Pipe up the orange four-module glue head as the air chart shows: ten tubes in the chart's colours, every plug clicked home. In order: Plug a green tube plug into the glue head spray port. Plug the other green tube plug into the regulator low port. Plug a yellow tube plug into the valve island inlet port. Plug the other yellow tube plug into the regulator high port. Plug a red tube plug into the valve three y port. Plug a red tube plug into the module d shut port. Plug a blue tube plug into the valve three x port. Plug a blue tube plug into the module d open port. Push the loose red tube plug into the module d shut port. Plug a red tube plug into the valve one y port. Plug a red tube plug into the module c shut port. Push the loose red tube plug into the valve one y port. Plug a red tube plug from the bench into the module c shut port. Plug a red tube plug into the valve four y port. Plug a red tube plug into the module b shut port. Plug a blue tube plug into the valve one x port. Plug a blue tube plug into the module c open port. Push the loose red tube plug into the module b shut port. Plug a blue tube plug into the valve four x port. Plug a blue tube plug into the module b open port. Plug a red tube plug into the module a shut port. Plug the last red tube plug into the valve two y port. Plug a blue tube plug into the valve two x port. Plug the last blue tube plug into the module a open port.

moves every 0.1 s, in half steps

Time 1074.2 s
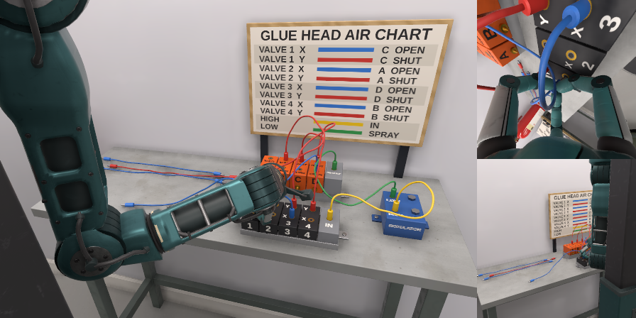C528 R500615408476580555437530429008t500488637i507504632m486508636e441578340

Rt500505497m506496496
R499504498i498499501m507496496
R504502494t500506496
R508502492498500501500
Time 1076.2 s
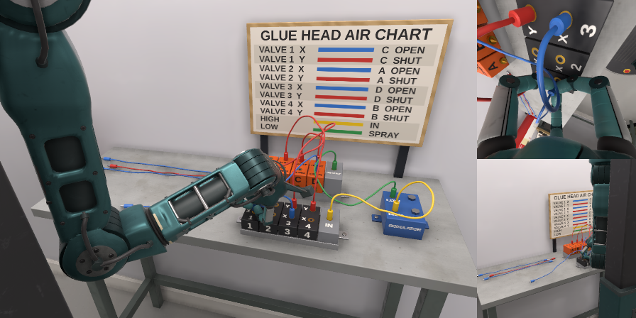C528 R501616405482589541436521426006t500488637i506503633m486508636e442578340

R500504500476500490500t500504497i502501501m505497497
R499502498478498490500t500498498i507504502m501500499
R499500498484486487500t500494499i510506503m498501500
R498498501488472486500t500494499m497502500
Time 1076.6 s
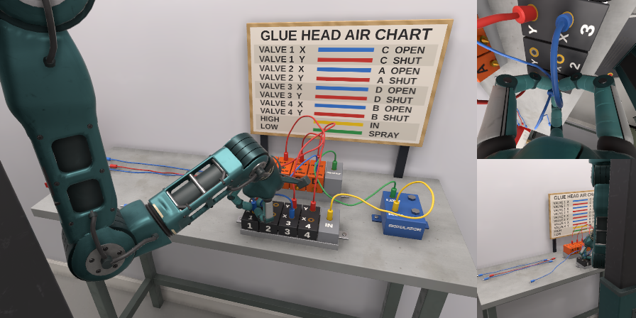C528 R501617404489596526442515420014t500484636i512507635m486508636e443578340

R500496504491466484500t500495500
R500496504493464483500
R499496503493464483500t500500501
R499496503492466482500
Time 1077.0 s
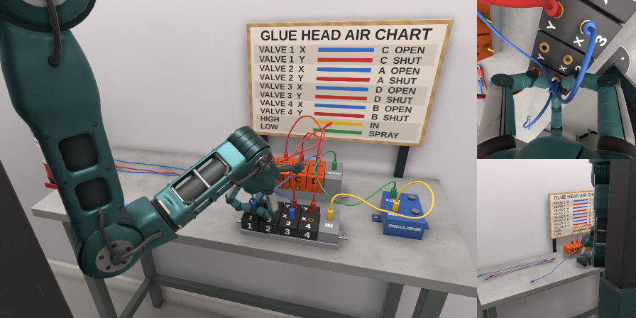C528 R502616405495598518466515407021t500481637i516509636m484509636e446578341

R497494503493466483500t500501500
R494494502491464484500
R494496502491464484500
R493496503493464483500
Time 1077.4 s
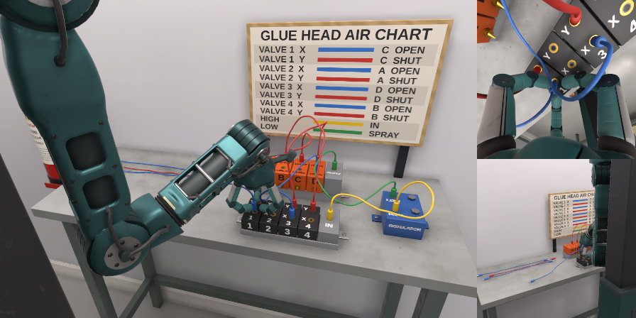C528 R502615405504599512491512401020t500481636i516509636m484509636e447578342

R489494505493464483500
R486494504493462483500
R484494504492462486500
R482494503493464488500
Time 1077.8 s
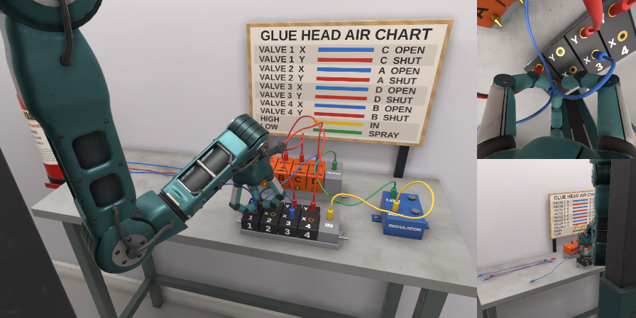C528 R504614405514599508516506401020t500483636i516509636m483510636e449578343

R481496501496474491500
Rt500498500
Rt500497501
hold
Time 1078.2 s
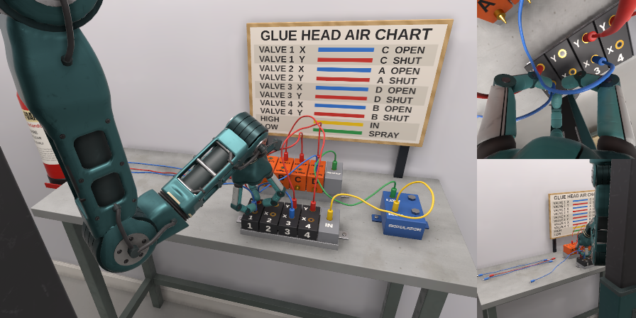C528 R504614406517598508523504403019t500483636i516509636m483510636e449578344

Rt500496501
R480500500
Rt500496502
Rt500496502
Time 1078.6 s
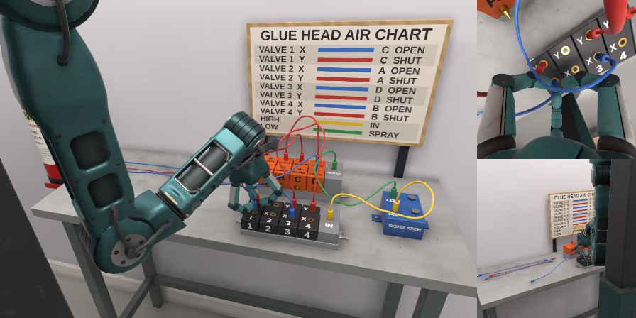C528 R502614406516598509524505403020t500482635i516509636m483510636e449578343

hold
hold
hold
Rt500498502
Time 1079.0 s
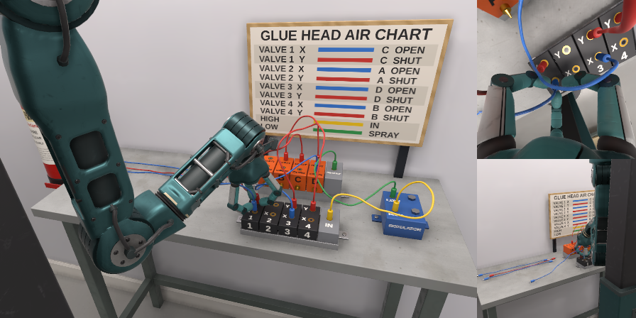C528 R502614406516598509525505403021t500480636i516509636m483510636e449578343

hold
R494504500499504503500
R496504500502514506500
R496502500504526509500t500499501
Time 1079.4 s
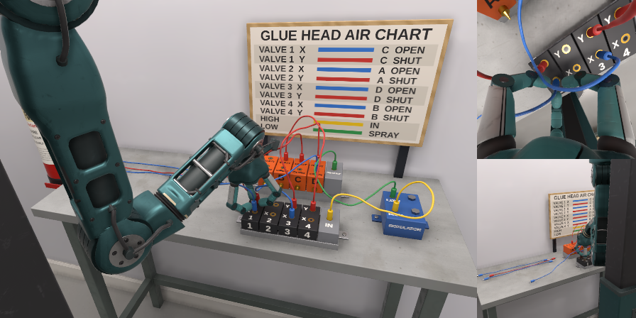C528 R501614406514599509518507402022t500480637i516509636m483510636e448578343

R497502499506532510500
R497502499506534510500
R499504498506534510500
R502504499506534510500t500501500
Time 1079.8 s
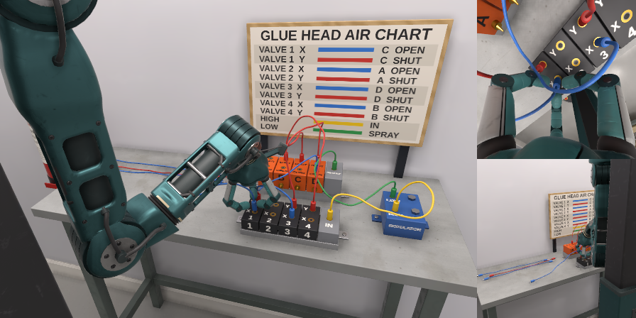C528 R501614406509599512495512401022t500479638i516509636m483510636e446578341

R502504499506534510500t500501499
R502502499506536510500
R502502499508536510500t500502499
R504502498508536510500t500502499
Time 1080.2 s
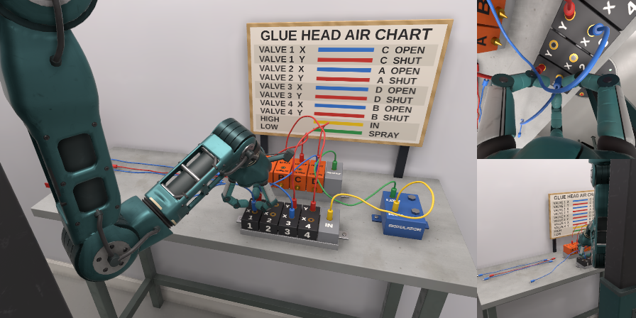C528 R501614406506599516470517406021t500480637i516509636m483510636e444578340

R503504497506536510500
R501502497506534510500
R502500499506534510500t500501500
R500500500506530508500
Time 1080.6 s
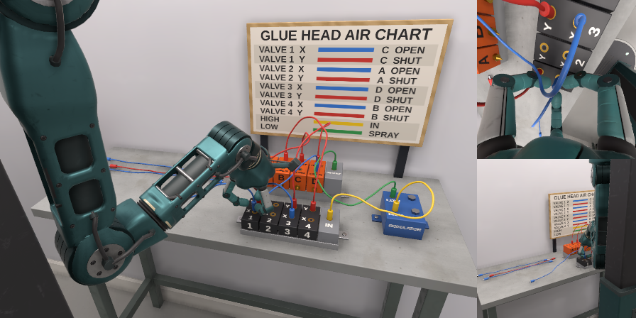C528 R501614406502598519447518417020t500482636i516509636m483510636e443578338

R500500500504518505500t500499500
Rt500499500
hold
hold
Rt500504500i497498500m503498500
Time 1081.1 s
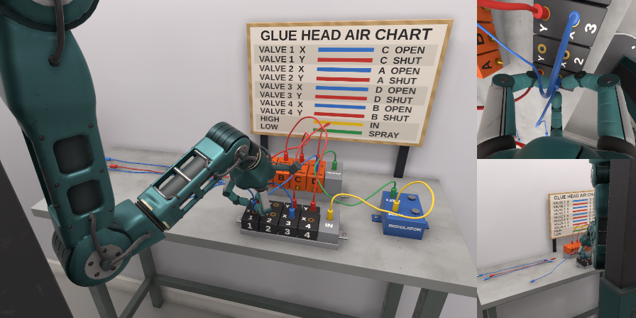C528 R501614406502598520443518420021t500481636i516509636m483510636e442578337

Rt500505500i496498500m504498500
Ri496498500m504498500
Rt500504500i496498500m504498500
Rt500504500i496498500m504498500
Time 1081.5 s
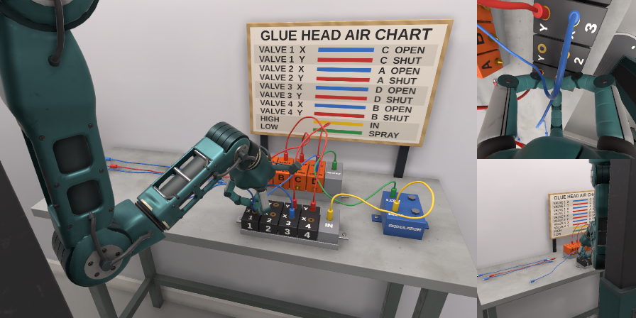C528 R501614406502598520443518420011t500487636i511507636m487507637e442578337

Rt500499500i496498500m502499500
Rt500500499i499499499
Rt500506496i492496494m508495494
Rt500510494i488493490m513493490
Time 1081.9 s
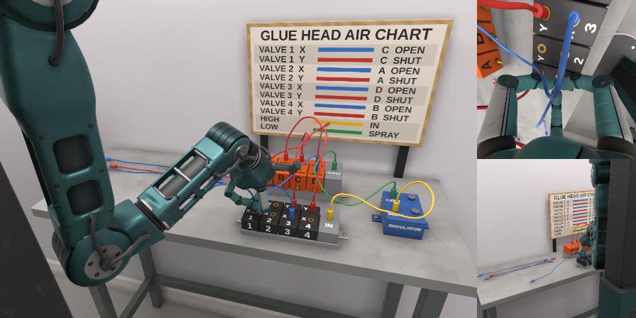C528 R501614406502598520443518420008t500487636i510506637m489507636e442578337

Rt500510494
R500502500
R498506501
R499510503i487493490m512493491
